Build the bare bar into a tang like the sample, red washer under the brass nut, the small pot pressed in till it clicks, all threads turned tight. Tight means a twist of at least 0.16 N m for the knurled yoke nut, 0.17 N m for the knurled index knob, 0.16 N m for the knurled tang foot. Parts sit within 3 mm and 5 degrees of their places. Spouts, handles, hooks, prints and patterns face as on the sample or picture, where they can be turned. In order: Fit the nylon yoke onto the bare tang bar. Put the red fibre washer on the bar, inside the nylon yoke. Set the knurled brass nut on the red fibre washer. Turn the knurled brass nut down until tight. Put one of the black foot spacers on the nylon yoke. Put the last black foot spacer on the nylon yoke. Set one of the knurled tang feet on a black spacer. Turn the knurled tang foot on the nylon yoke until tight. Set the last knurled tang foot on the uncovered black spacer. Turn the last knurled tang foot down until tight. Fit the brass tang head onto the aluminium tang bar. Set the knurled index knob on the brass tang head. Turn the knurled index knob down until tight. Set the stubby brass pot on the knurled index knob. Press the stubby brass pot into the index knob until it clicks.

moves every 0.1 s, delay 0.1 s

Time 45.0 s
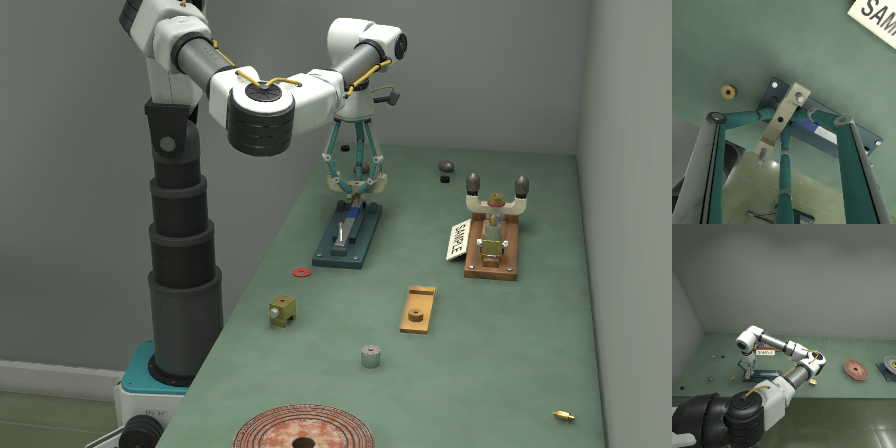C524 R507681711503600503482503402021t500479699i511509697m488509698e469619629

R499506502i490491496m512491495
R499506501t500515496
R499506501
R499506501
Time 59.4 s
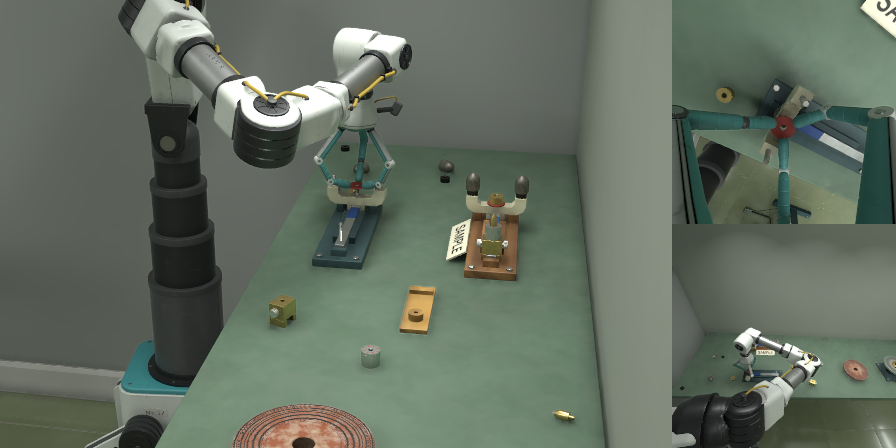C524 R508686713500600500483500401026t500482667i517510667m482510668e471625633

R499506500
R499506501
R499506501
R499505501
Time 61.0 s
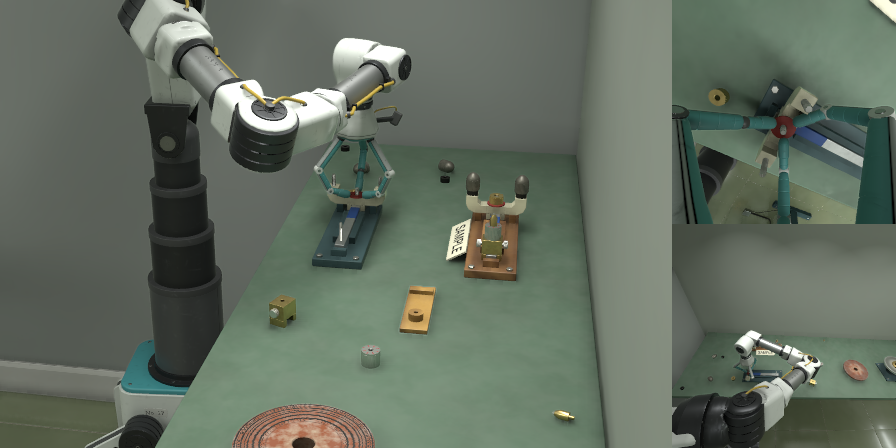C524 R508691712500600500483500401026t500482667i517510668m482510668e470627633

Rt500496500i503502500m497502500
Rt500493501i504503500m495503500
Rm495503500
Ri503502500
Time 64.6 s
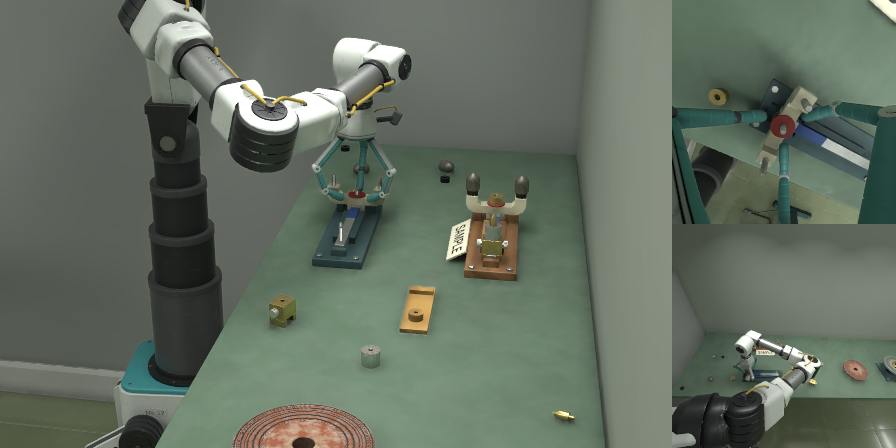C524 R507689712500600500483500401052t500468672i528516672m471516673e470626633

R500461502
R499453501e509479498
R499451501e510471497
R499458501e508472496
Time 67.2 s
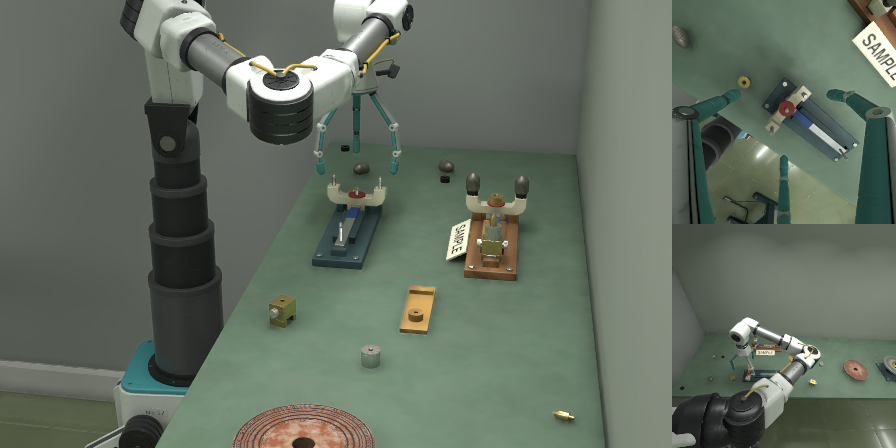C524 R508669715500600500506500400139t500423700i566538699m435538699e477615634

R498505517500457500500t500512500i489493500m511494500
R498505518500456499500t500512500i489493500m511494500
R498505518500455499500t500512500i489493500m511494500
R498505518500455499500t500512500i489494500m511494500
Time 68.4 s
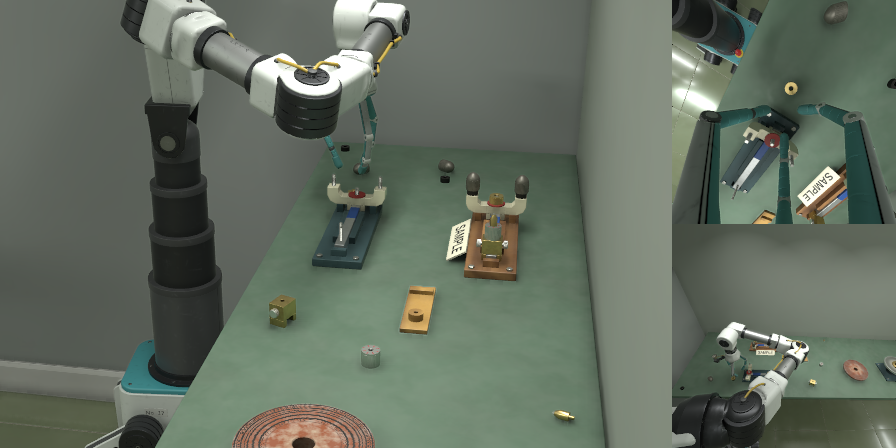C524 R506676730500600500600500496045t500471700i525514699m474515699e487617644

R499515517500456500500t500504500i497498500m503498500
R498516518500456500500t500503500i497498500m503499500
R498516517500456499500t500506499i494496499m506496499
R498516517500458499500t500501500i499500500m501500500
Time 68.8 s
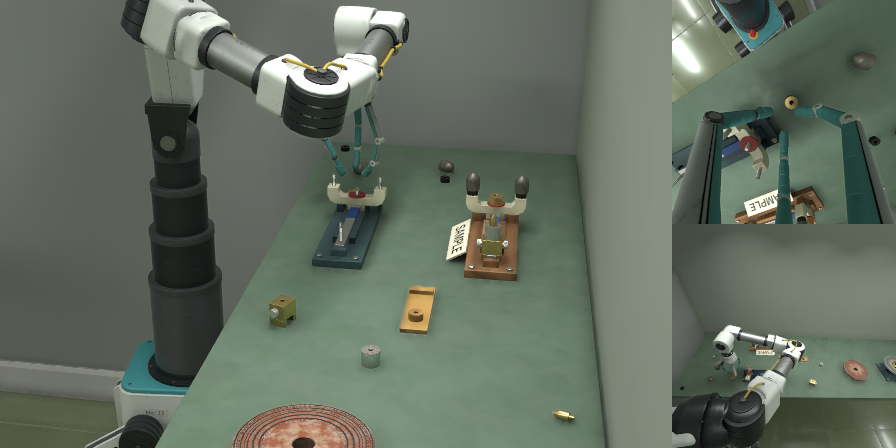C524 R506681735500600500590500543038t500475699i521512699m478513699e490618648

R498517514500464499500t500504499i495497499m505497499
R498517511500473500500t500497501i503502501m497502501
R499515507500483500500
R499512504i504502501
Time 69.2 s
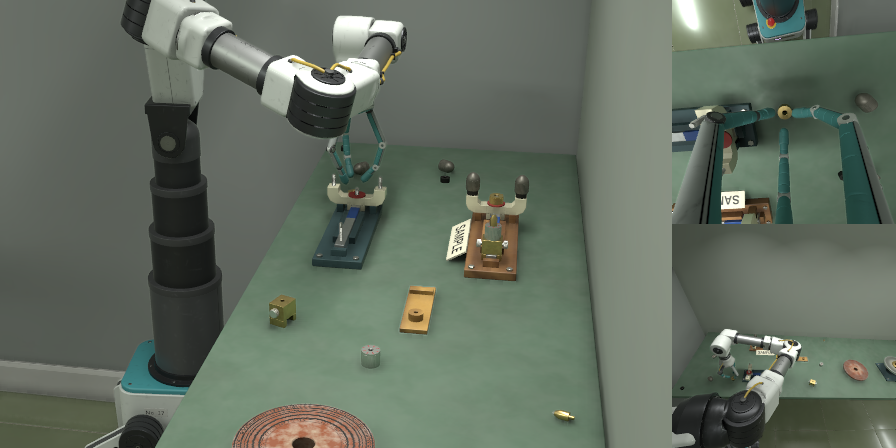C524 R506687739500600500568500574032t500477699i519511699m480511699e492619652

R499507502
R499503501500499500500
hold
hold
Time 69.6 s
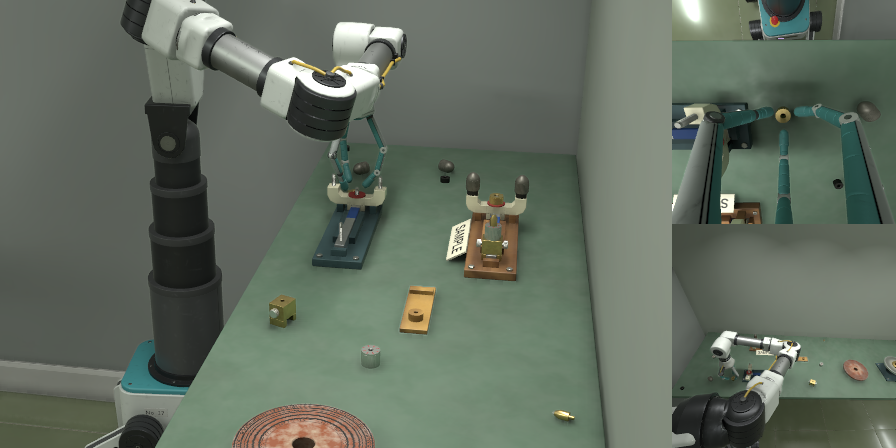C524 R506689740500600500564500577037t500475699i521512699m478513699e492621653

hold
R499502500
R500505500
R500509500
R500512500
R499512500
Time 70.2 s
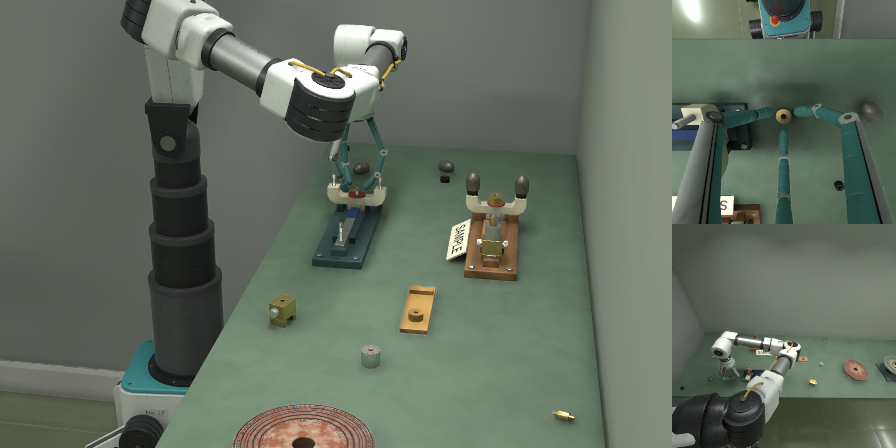C524 R506691740500600500564500577037t500475699i521512699m478513699e492621652

R499510500
R499505501500501500500
hold
hold
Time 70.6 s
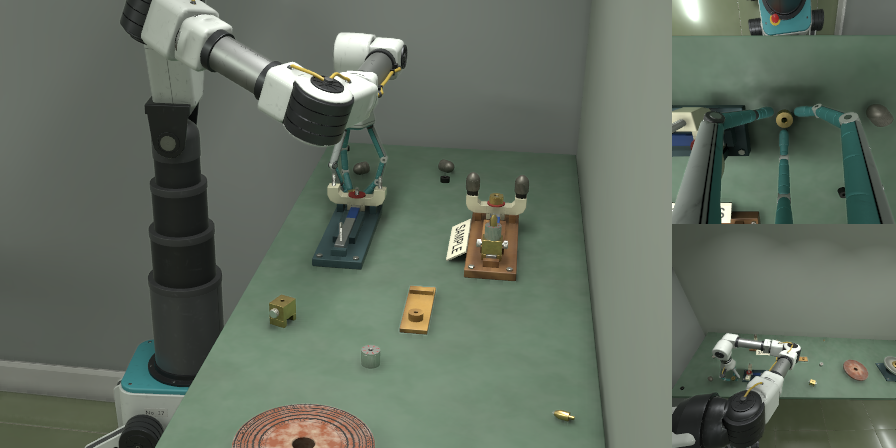C524 R506694739500600500564500577037t500475699i521512699m478513699e491623652

Rt500502500i498499500m502499500
Rt500504500i496498500m504498500
Rt500504500
Rt500504500i496498500m503498500
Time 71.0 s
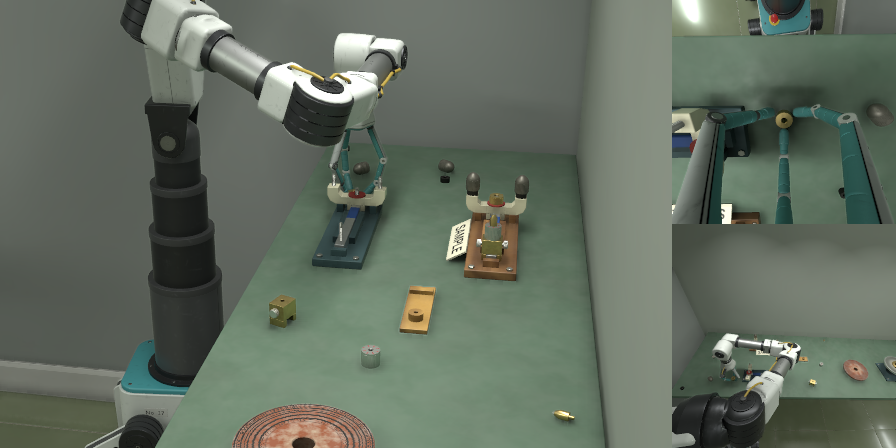C524 R506694739500600500564500576031t500478699i519511699m481511699e491623652

Rt500504500i496498500m503498500
Rt500504500m503498500
Rt500501500
Rt500507498i491494497m509495497
Rt500513495i483490493m517490493
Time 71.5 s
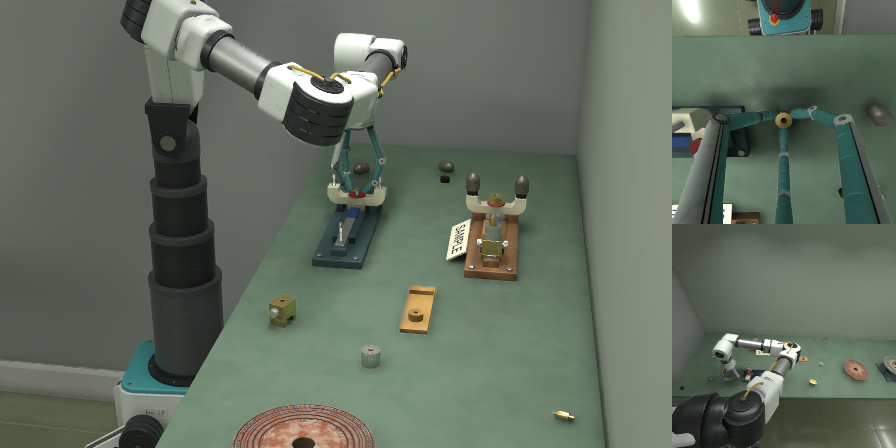C524 R506694739500600500564500576023t500482699i515509699m484509699e491623652

Rt500516494i480489492m519489492
hold
Rt500514495i482488492
Rm518488492
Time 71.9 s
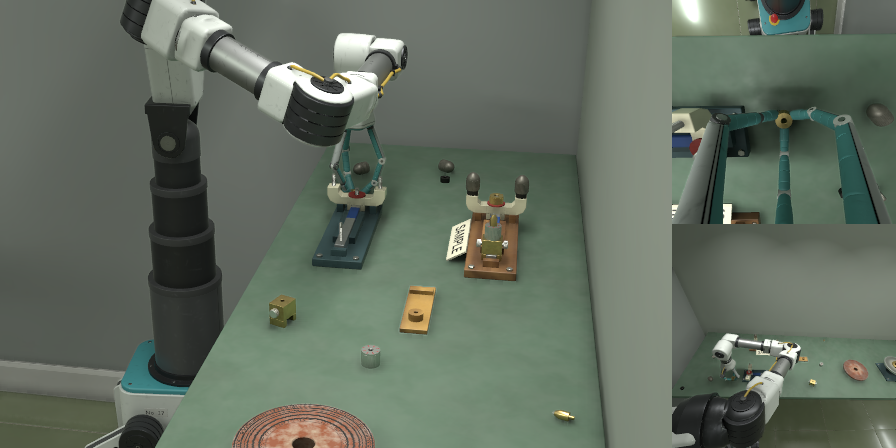C524 R506694739500600500564500576019t500485698i513509699m486509699e491623652

hold
hold
R499495500
R499489499
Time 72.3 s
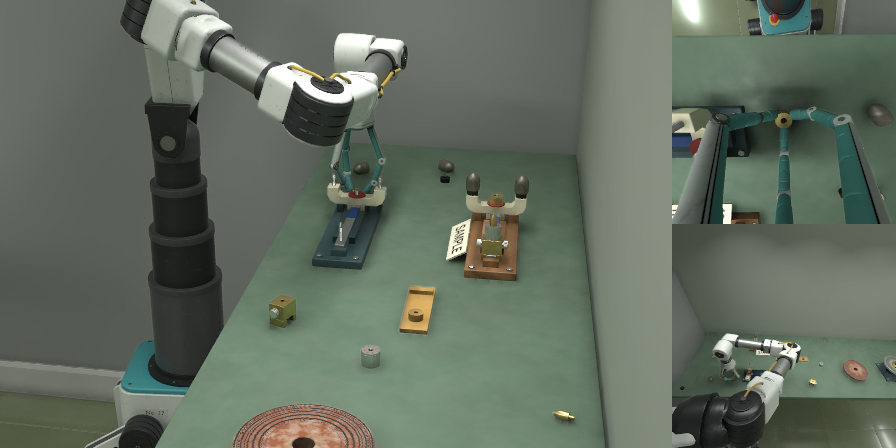C524 R506694739500600500564500576019t500484698i513508699m486509698e491623652

R500479494500504500500
R500470487500508500500
R500464478499513500500
R500461470499517500500
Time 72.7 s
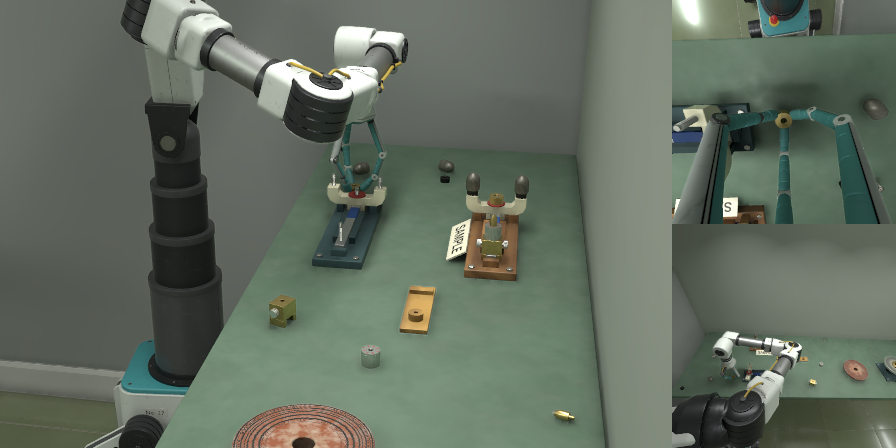C524 R506688737500600501568500573019t500484698i513508699m486509698e490619649

R500460465500520500500
R500462462500522500500
R500469460500524500500
R500478460500524500500
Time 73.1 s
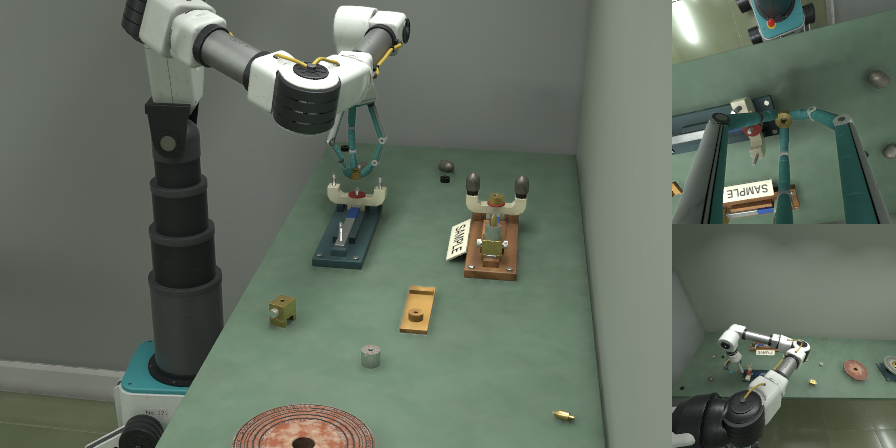C524 R507676726500600501582499557019t500484698i513508699m486509698e483613639

R500494465500521500500
R500506474500516500500i482488492m517488493
R499513485
R500512493499504500500
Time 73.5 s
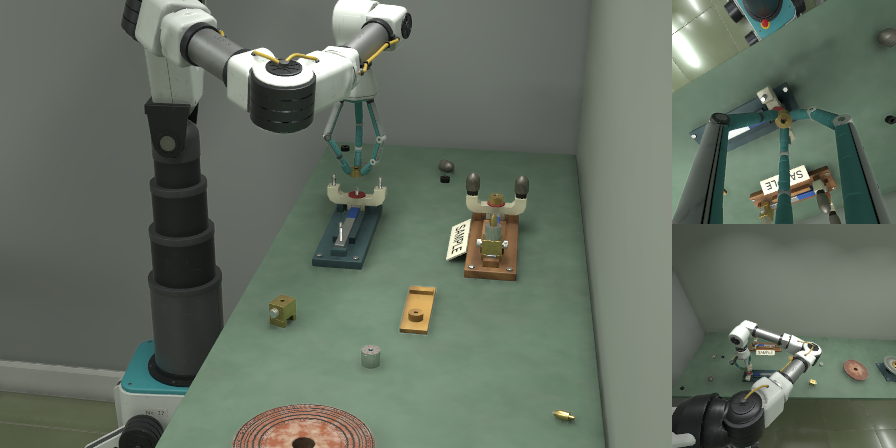C524 R507674715500600501592499539019t500484698i513508699m486509698e477611632

hold
hold
hold
hold
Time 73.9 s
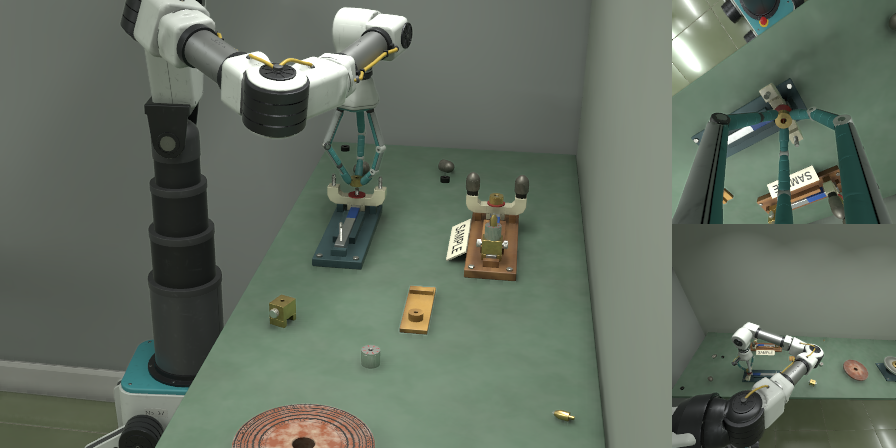C524 R507677713500600500594500535019t500484698i513508698m486508698e475612631

hold
R499500501
R499502500i483487493m517488493
R499504500
R500506500
R500507501
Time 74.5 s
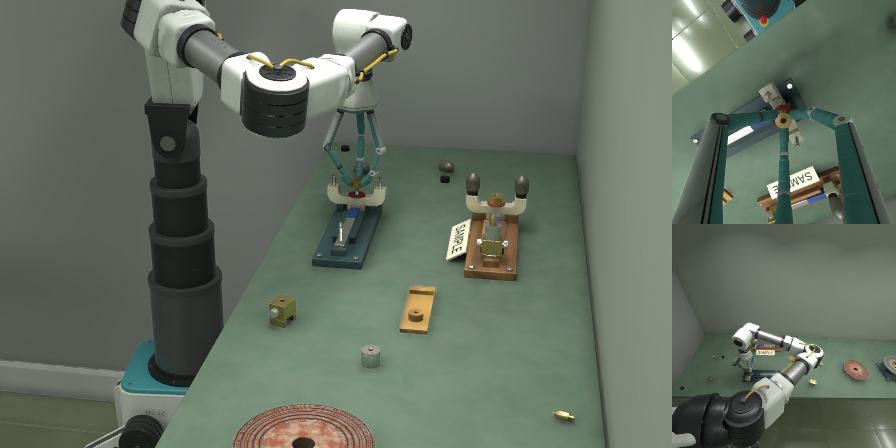C524 R507678713500600500594500535019t500484698i513508699m486508698e475612631

R499507501
R499505501
hold
hold
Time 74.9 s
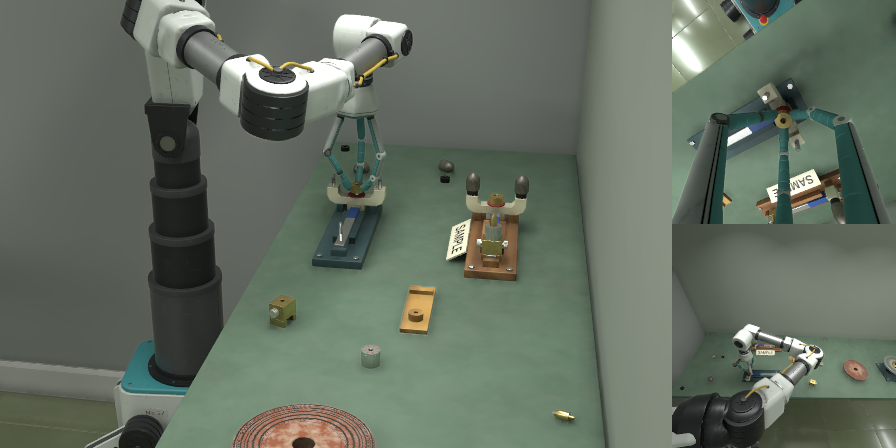C524 R507680713500600500594500535019t500484698i513508699m486508698e474613631

hold
Rt500507498i491494497m509494497
Rt500501500i500500501m500500501
Rt500499500i501500500m499500500
Rt500499500i501501500m499501500
Rt500498499i502501499m499501499
Rt500498500m499501500
hold
Ri502501500m499500500
Rt500499501i503501501m498501501
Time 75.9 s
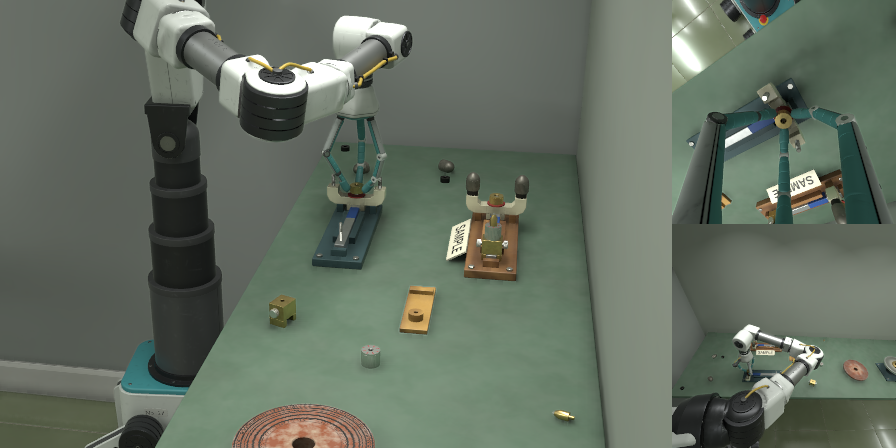C524 R507680713500600500594500535027t500480699i517510699m483510699e474613631

Rt500498501
hold
Ri501501500m499500500
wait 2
R499497501
R499495501
R499491501
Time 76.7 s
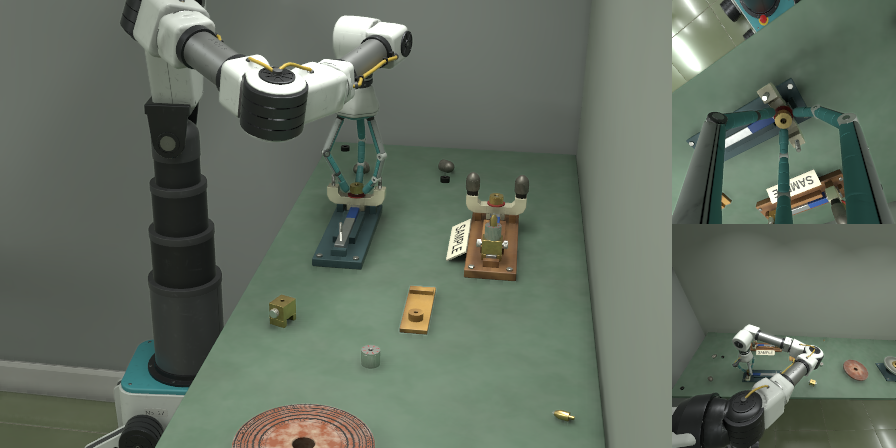C524 R507680713500600500594500535031t500478699i519511699m481511700e474613631

R498488501
R498488501
R498490501500498500500t500503500i498499500m503499500
R499494501500487500500t500508500i493496500m504498500
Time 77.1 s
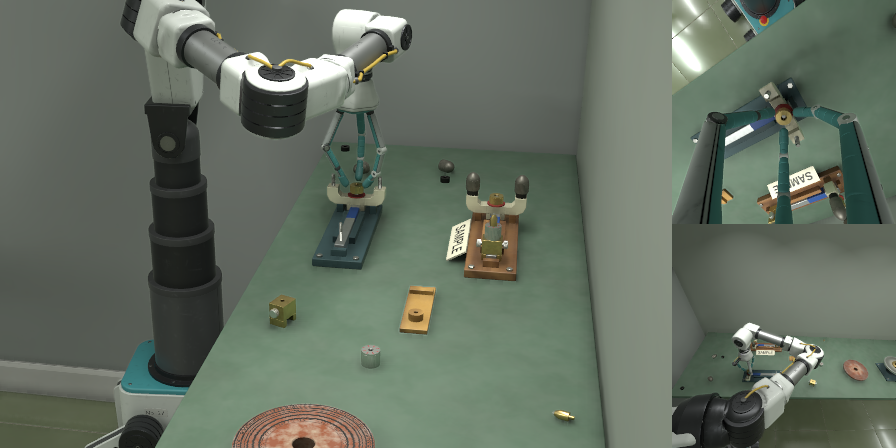C524 R507677713500600500594500535031t500478699i519511699m481511700e474612631

R499496501500473500500t500505500i491495500m504498500
R499498501500462500500t500505500i496498500m504497500
R499499501500459500500t500504500i497498500m504497500
R499499501500470500500m504498500
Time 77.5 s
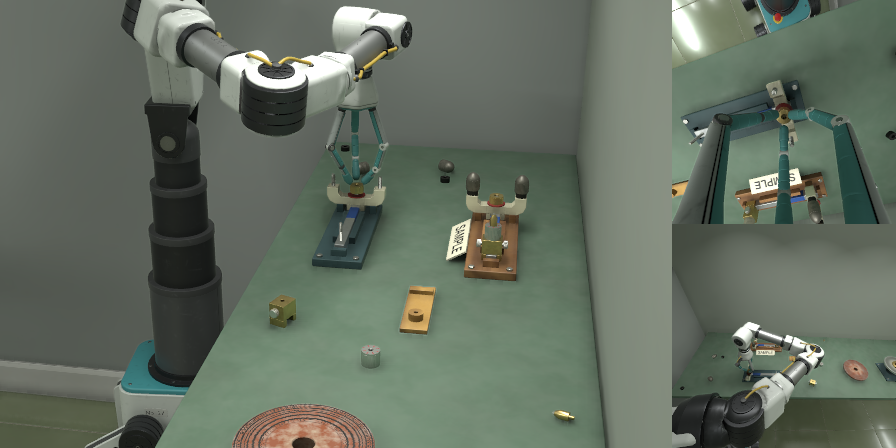C524 R507676713500600500580500560017t500486699i512507699m486508699e474611631

R499499501500483500500t500504498i493496498m506497498
Rt500501500i499500500m502499500
Rt500499501
hold
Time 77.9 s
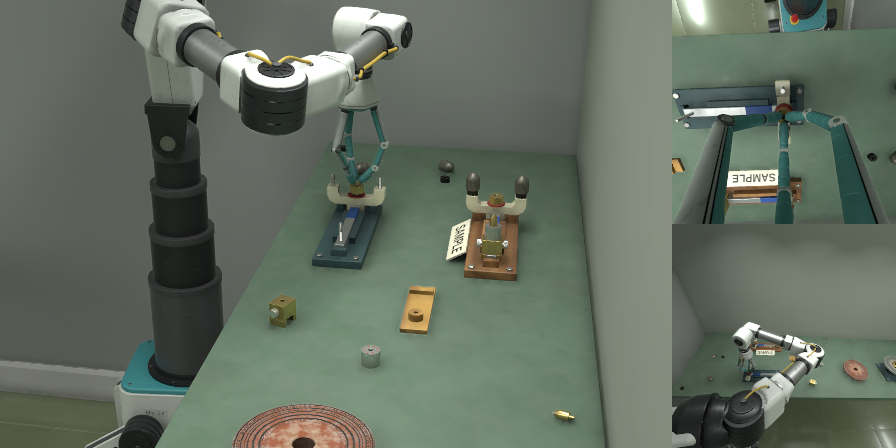C524 R507676713500600501566500575008t500489699i508505699m491505699e474611631

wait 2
R499502501
R499505501
R499505501
hold
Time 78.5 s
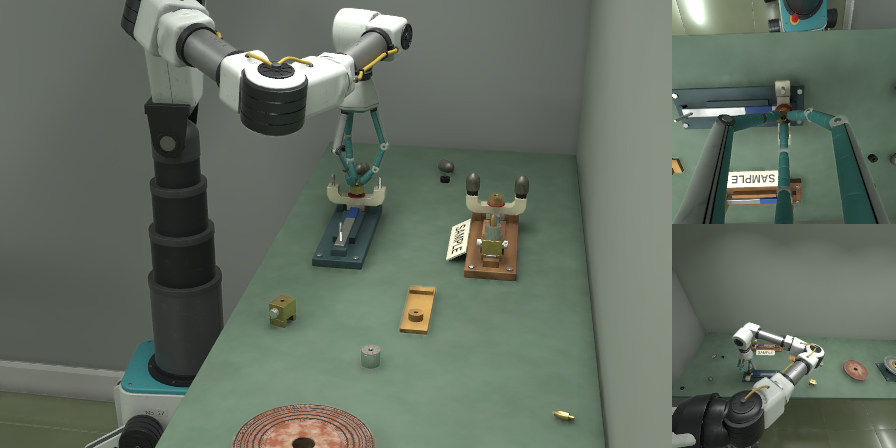C524 R507677713500600501566500575011t500488700i510506699m490506699e474611631

hold
R499501501500523500500m499501501
R499501501500546500500
R499501501500565500500e497503499
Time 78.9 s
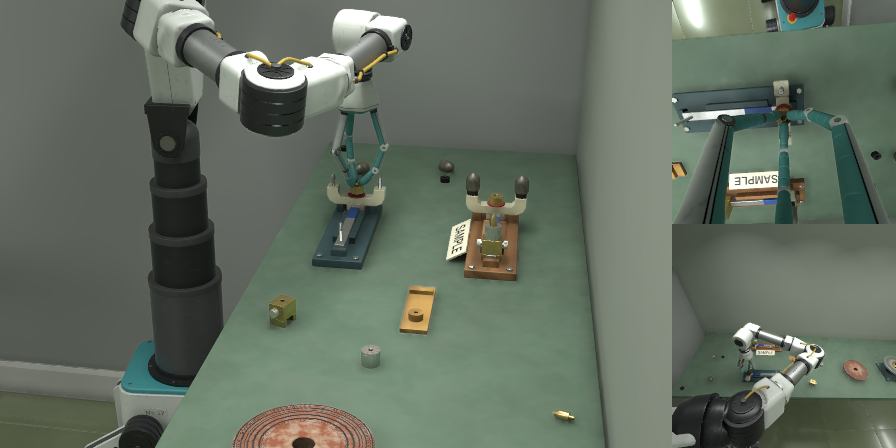C524 R507677713500600501573499568010t500488700i510506699m491506699e474612631

R499501501500572501500
R499501501500575501500i501500501m498500501
R499501501500576501500
R498501501500577500500m497500501
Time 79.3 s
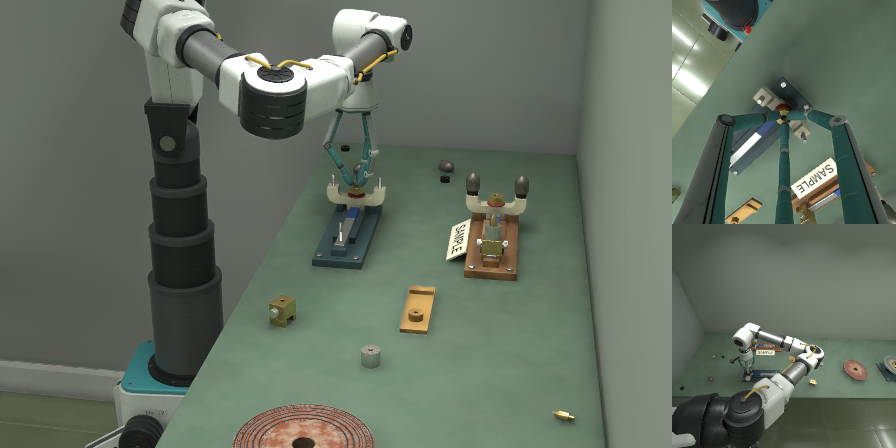C524 R507677713500600501599500487010t500488700i510505699m491506699e474613631

R498502501500577500500i501501501
R498502501500577500500m497500501
R498502501500576501500m496500501
R498502501500576501500
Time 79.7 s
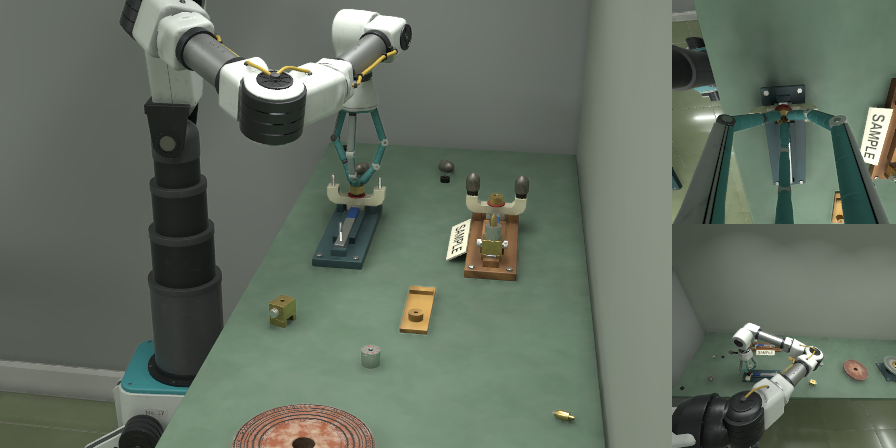C524 R508677713501600500565500424010t500488700i510505699m491507699e474615631

R498502501500576501500m496499501
R498502501500577500500i501501501m496499501
R498502501500577500500e497506501
R498502501500577500500
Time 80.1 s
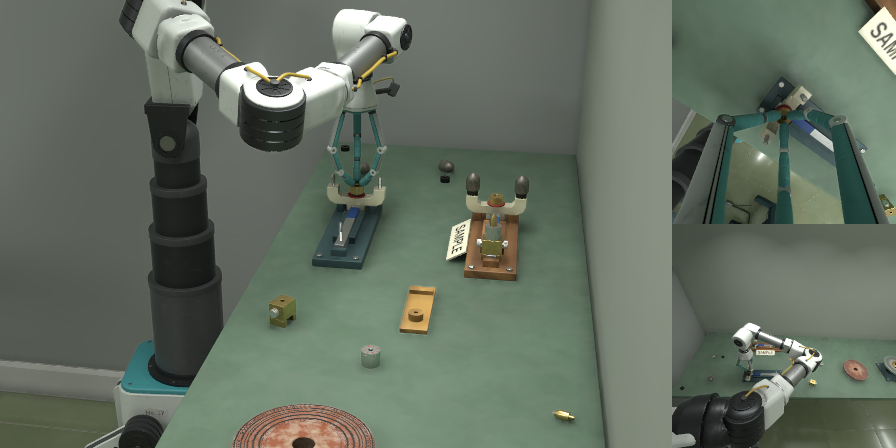C524 R508677713501600500478500402011t500488700i510506699m490506699e473618632

R498502502500576501500
R498502502500576501500
R498502502500576501500i501502501
R498502502500576500500
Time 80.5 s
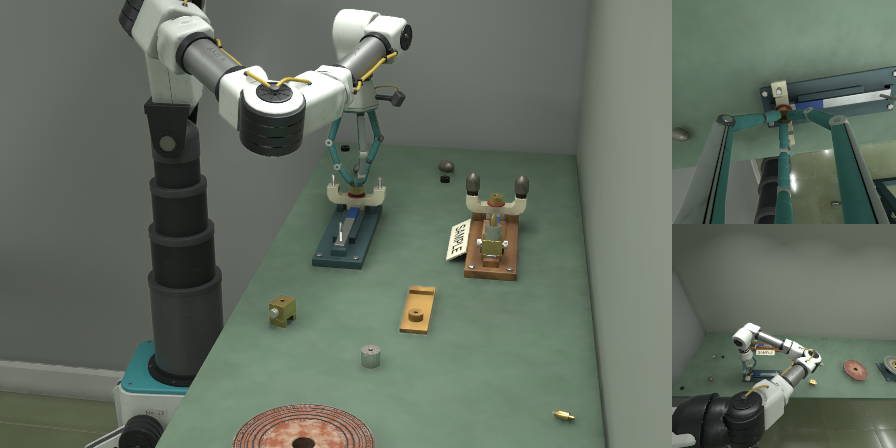C524 R507677713500600500419500442011t500488700i511505699m489505699e473620633

R499502501500577500500
R498502501500577500500e496502498
R499502501500577500500e497496496
R499502501500576500500
